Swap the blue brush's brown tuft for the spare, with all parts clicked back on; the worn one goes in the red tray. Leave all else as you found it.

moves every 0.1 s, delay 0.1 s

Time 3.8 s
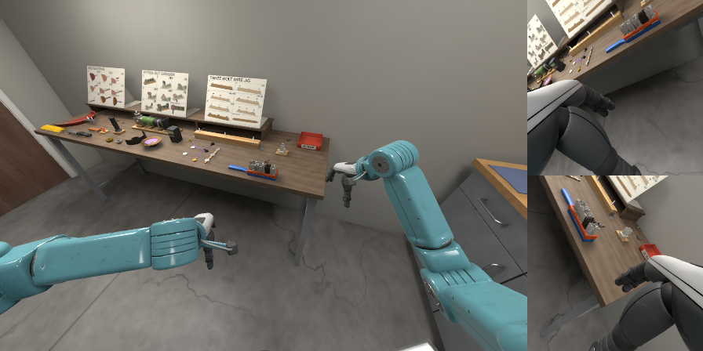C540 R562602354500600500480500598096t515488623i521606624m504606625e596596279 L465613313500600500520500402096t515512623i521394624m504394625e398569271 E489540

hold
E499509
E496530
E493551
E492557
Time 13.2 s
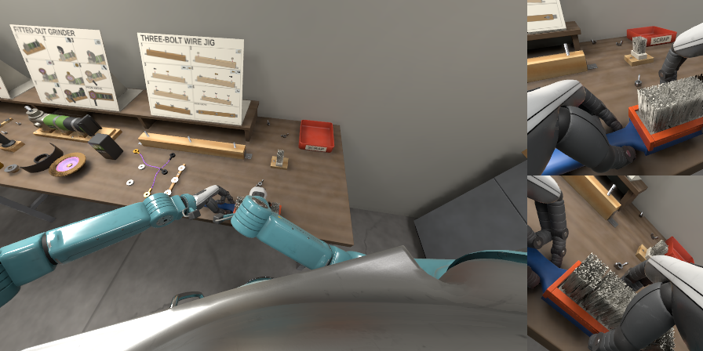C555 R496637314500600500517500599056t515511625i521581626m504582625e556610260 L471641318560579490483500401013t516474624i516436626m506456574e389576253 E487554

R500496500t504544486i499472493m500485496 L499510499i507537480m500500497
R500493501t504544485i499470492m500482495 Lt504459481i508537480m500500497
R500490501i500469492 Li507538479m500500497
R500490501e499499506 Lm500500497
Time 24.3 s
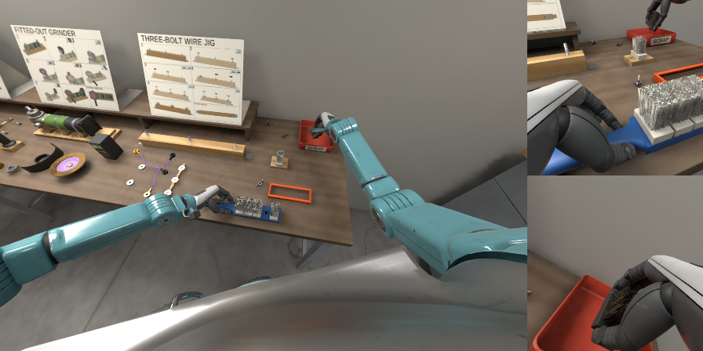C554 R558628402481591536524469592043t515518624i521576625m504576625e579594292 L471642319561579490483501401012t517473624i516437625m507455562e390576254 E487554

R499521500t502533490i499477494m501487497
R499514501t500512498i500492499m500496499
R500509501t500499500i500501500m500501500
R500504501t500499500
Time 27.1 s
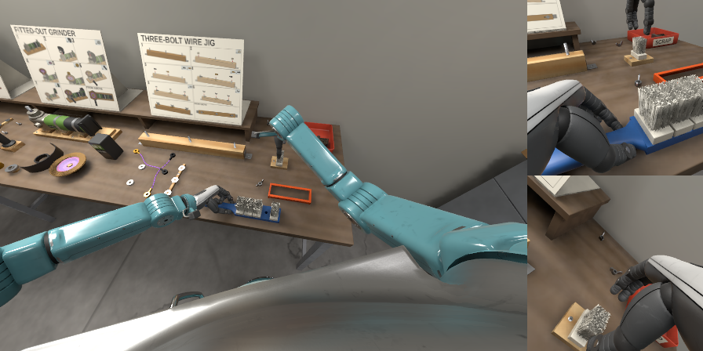C555 R517621370500600500517500599063t515508624i521586625m504586626e562594296 L471642319561579490483501401012t517473624i516437625m507455562e390576254 E487554

R500509501
R500517501500499500500
R500527500
R501531500
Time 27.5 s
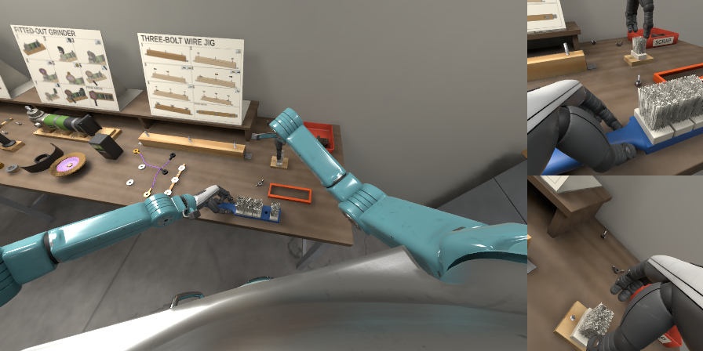C555 R517624370500600500517500599063t515508624i521586625m504586626e562595295 L471642319561579490483501401012t517473624i516437625m507455562e390576254 E487554

R501530500
R500524501
R499516501
R500510501t500502500i500497500m500497500
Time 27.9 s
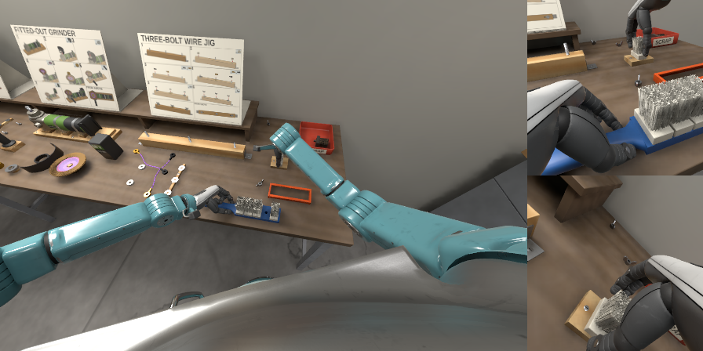C555 R517635370500600500516500599063t515508624i521586625m504586626e562597292 L471642319561579490483501401012t517473624i516437625m507455562e390576254 E487554

R500506501t500505500i500495500m500495500
Ri500495500m500495500
Rt500504500i500495500m500495500
Rt500504500i500495500m500494500
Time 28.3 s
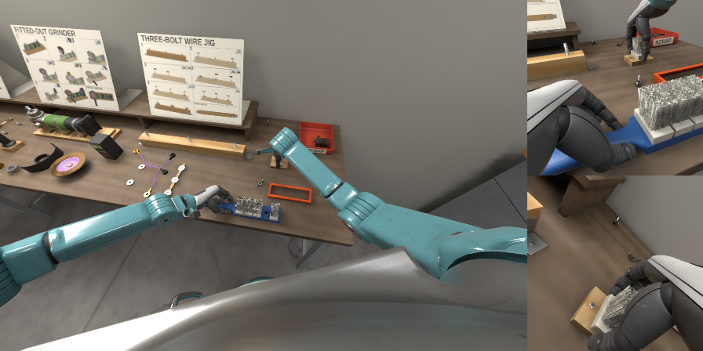C555 R517638370500600500516500599056t516511624i521582625m504582626e561597291 L471642319561579490483501401012t517473624i516437625m507455562e390576254 E487554

Rt500504500i500495500m500494500
Rt500504500i500495500m500494500
Rt499499500i500495500m500499500
Rt500515498i500490498m500494498
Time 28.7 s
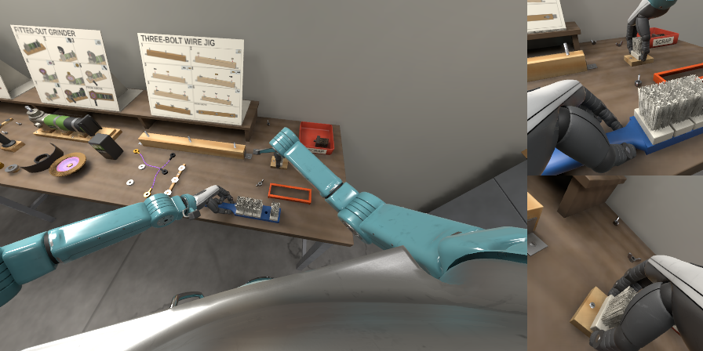C555 R517638370500600500516500599047t516514625i521577626m504577626e561597291 L471642319561579490483501401012t517473624i516437625m507455562e390576254 E487554

Rt502532492i499481495m500489496
R501501500t504544485i499473492m500484495
hold
Rt505544484i499471491m500483495
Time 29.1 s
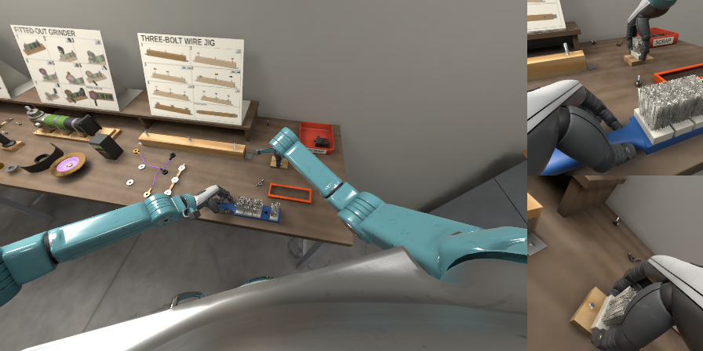C555 R517638370500600500516500599044t515516624i521575625m504575625e561597291 L471642319561579490483501401012t517473624i516437625m507455562e390576254 E487554

hold
hold
hold
hold
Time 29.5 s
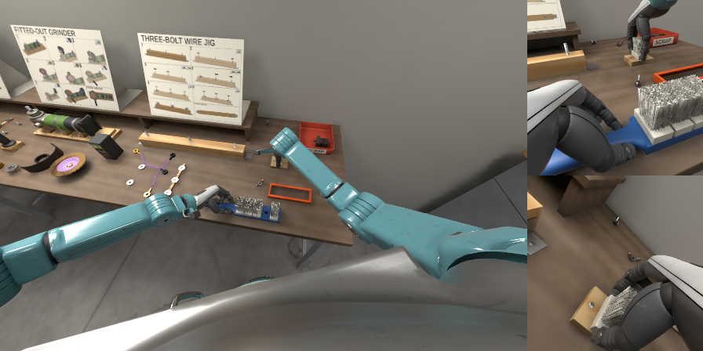C555 R517638370500600500516500599043t516517624i521575625m504575625e562598291 L471642319561579490483501401012t517473624i516437625m507455562e390576254 E487554

R500500501
R500498501
R500495501
R500487501
R500477500
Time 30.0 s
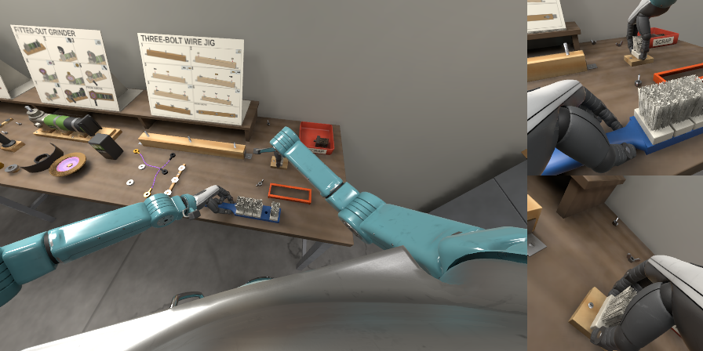C555 R517637370500600500516500599043t516517624i521575625m503575625e562597291 L471642319561579490483501401012t517473624i516437625m507455562e390576254 E487554

R499464496
R497456490
R493460477e502499502
R490471463
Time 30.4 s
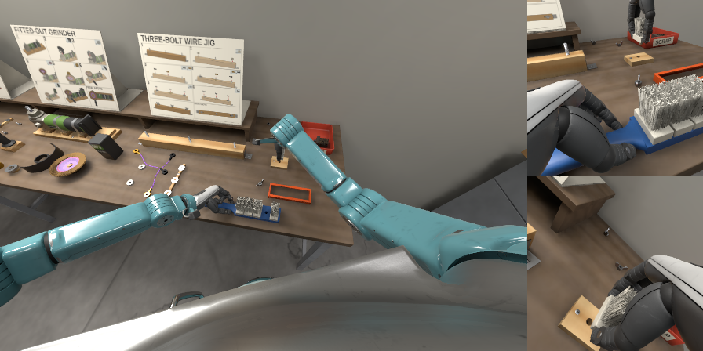C555 R517623368500600500516500599043t516517624i521575625m503575625e562596293 L471642319561579490483501401012t517473624i516437625m507455562e390576254 E487554

R488485452t503543484m501483495
R486494448
R485500446499501500500
R485501446
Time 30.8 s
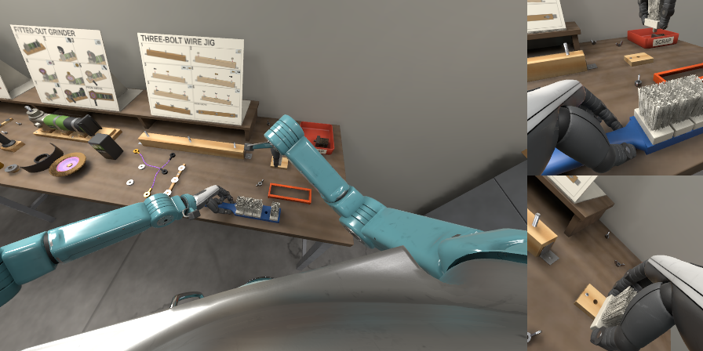C555 R513615350500600501516499599043t516517624i521575625m504575625e562600288 L471642319561579490483501401012t517473624i516437625m507455562e390576254 E487554

R485502446
R485502446e488513470
R486503448e479516457
R488505454e477515451
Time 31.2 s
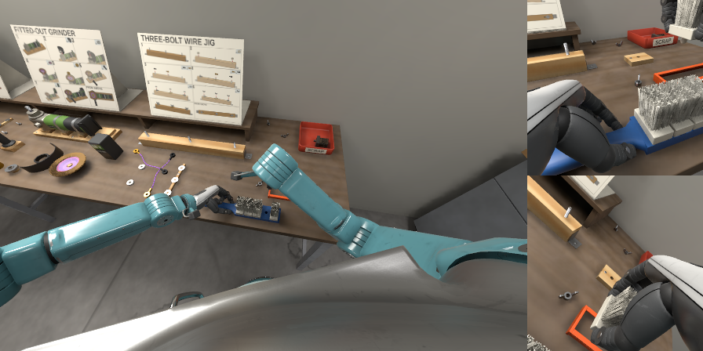C555 R507615328500600501517499599043t516517624i521575625m504575625e559605277 L471642319561579490483501401012t517473624i516437625m507455562e390576253 E487554

R492512468e488510461
R495518483
R498515494
hold
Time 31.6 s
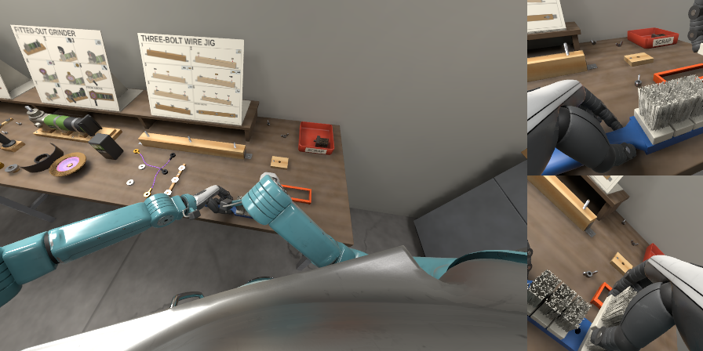C554 R504619313500600500517500599043t516517624i521575625m504575625e554610261 L471642319561579490483501401012t517473624i516437625m507455562e390576254 E487554

hold
hold
R499507501
R498514501500499500500
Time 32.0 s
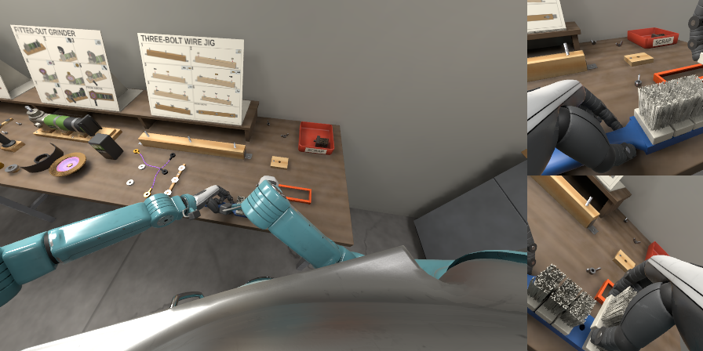C555 R503621313500600500517500599043t516517624i521575625m504575625e555610260 L471642319561579490483501401012t517473624i516437625m507455562e390576254 E487554

R499520501
R500523501
R500523501
R500520501
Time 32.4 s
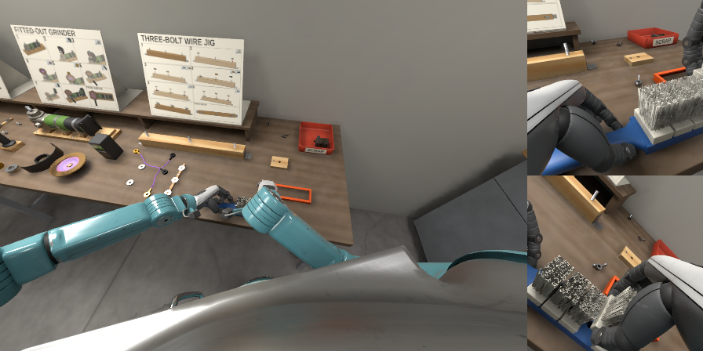C555 R503628313500600500516500599043t516517624i521575625m504575625e558611257 L471642319561579490483501401012t517473624i516437625m507455562e390576254 E487554

R500516501
R500513501
R500509501
R500507501t502543484
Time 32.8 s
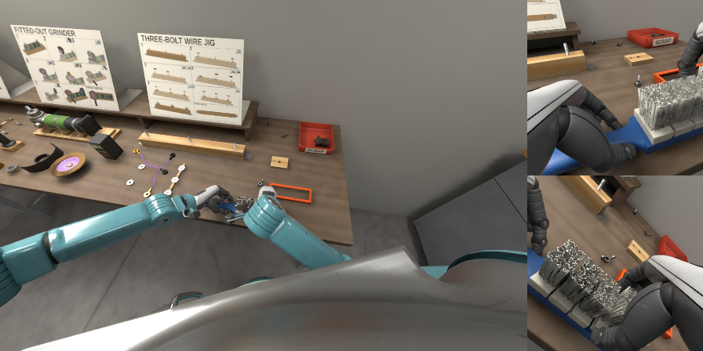C555 R503635313500600500516500599043t516517624i521575625m504575625e560611255 L471642319561579490483501401012t517473624i516437625m507455562e390576254 E487554

R500506501
R500504501
hold
hold
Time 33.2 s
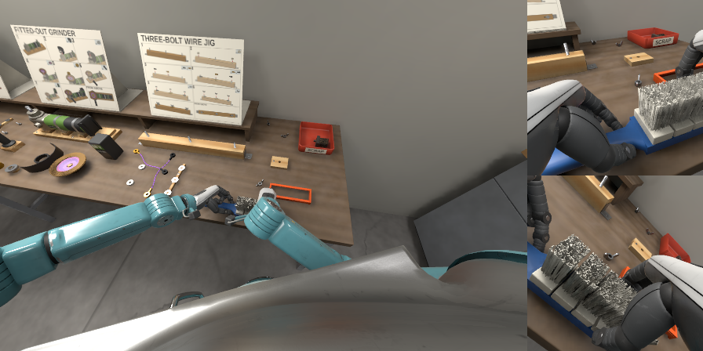C554 R503637313500600500516500599043t514517624i521575625m504575625e560611255 L471642319561579490483501401012t517473624i516437625m507455562e390576254 E487554

R500504500
R500506500
R500509500
R500511500
R501512500
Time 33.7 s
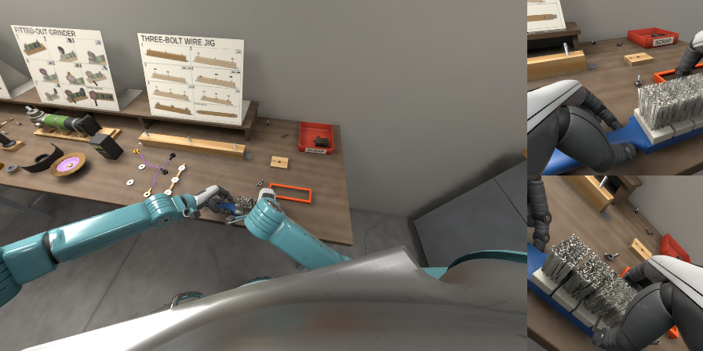C554 R503638313500600501516499599043t513517624i521574625m504575625e560611255 L471642319561579491483501401011t517472624i516437625m507455562e390576254 E487554

R501512500t506544484
R501512500
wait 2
R501507500e504500502
R501502500
R501500500
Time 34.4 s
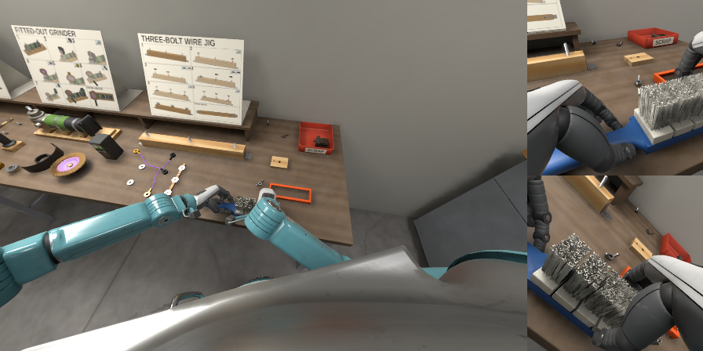C554 R503638314499600501516500599043t514516624i521574625m504575625e561611255 L471642319561579491483501401011t517472624i516437625m507455562e390576254 E487554

R500498500
R500497500
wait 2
R500499501t502523495i499485497m500491498
R500500501t499500500i500499500m500499500
Rt500499500i500501500m500501500
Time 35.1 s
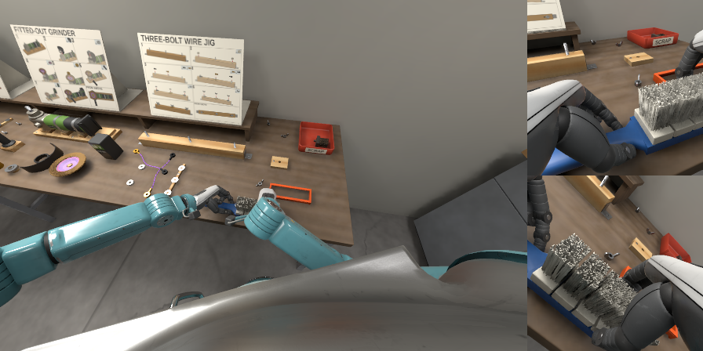C555 R503637313500600500516500599044t514516624i521575625m504575626e561611255 L471642319561579490483501401012t517473624i516437625m507455562e390576253 E487554

Rt500499500i500502500m500502500
Rt500499500i500502500m500502500
R500498501t500498500i500502500m500502500
R500489501t501493500i500508500m500507500
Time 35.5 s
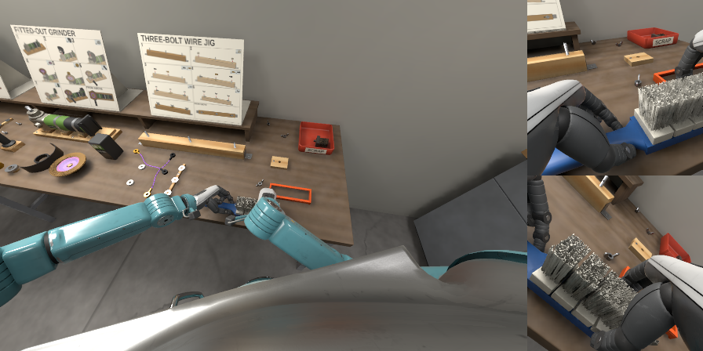C555 R503637313500600500516500599049t514513624i521577625m504578626e561611255 L471642319561579490483501401012t517473624i516437625m507455562e390576254 E487554

R500479501t501497500i500505500m500504500
R501467501t501494500i500509500m500508499
R503459504t500492500i500511500m500511499
R511464511i500509500m500509500
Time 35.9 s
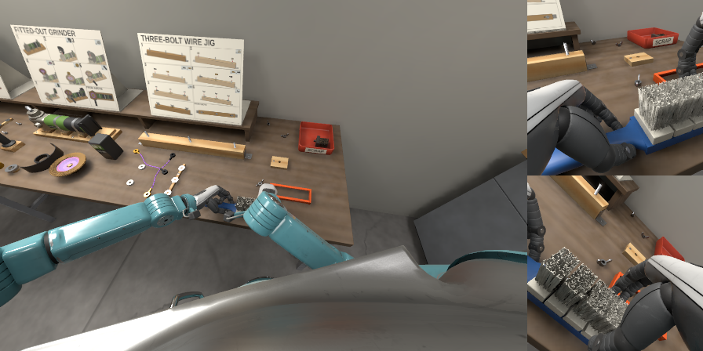C555 R503629313500600500516500599060t515509624i521584625m504584626e558611257 L471642319561579490483501401012t517473624i516437625m507455562e390576254 E487554

R521476519i500504500m500505500e505497520
R532488528e518497518
R537497533e524496515
R537504533500501500500
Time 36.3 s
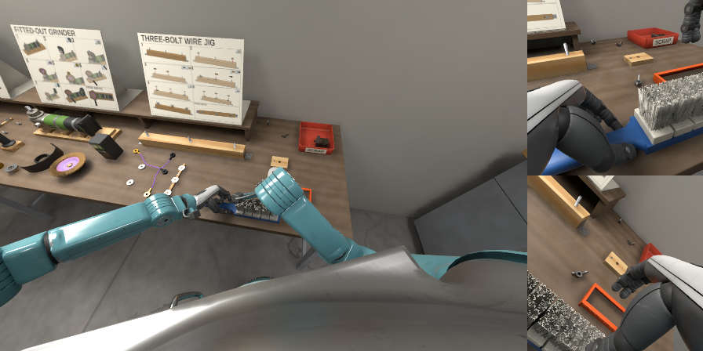C555 R511618320500600500516500599076t515501624i521592626m504592625e559610264 L471642319561579490483501401012t517473624i516437625m507455562e390576254 E487554

R533509530
R522517520
R512522511
R505516504
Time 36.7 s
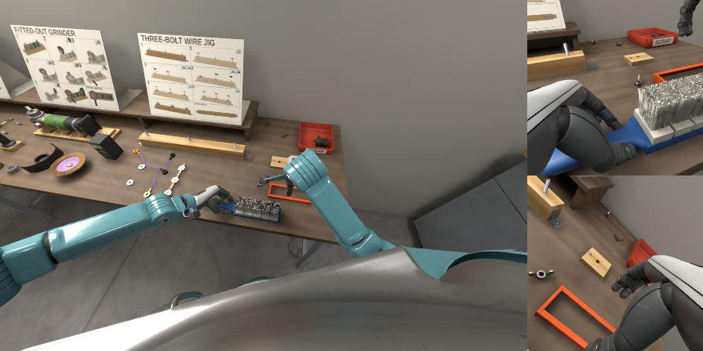C555 R524621332500600500517500599076t515501624i521592626m504592625e569609266 L471642319561579490483501401012t517473624i516437625m507455562e390576253 E487554

R501507502
hold
hold
hold
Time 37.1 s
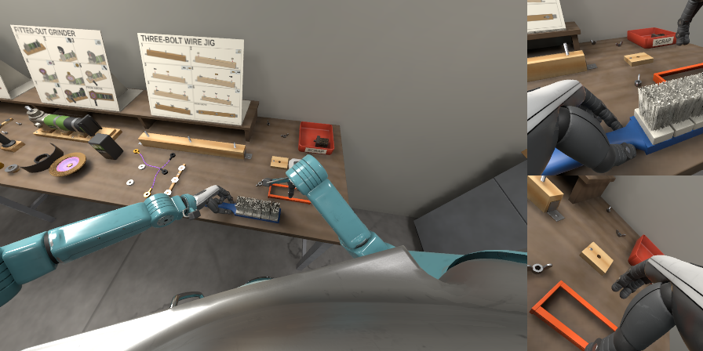C555 R525625333500600500517500599076t515501624i521592626m504592625e571609265 L471642319561579490483501401012t517473624i516437625m507455562e390576254 E487554

R500513500t500501500
R499526501t501508501i500496501m500497500
R500533501t500502500i500499500m500498500
R500533501t500505500i500498500
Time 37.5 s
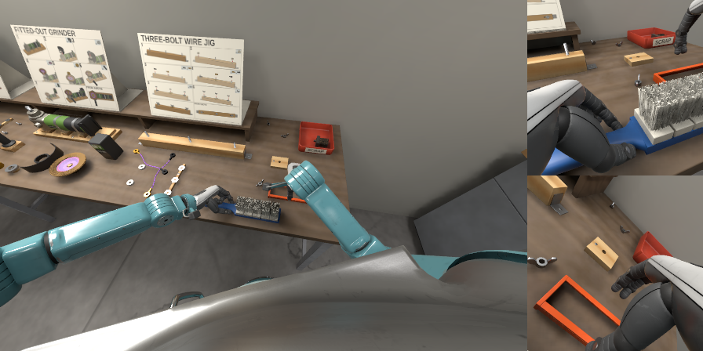C555 R525632333500600500517500599071t515505625i521591626m504591625e571609263 L471642319561579490483501401012t517473624i516437625m507455562e390576254 E487554

R500524500t501513500i500492500m500496500
R500514500t500501500i500498500
R500506501t500503500i500498500m500495500
Rt499502499i500498499m500495500
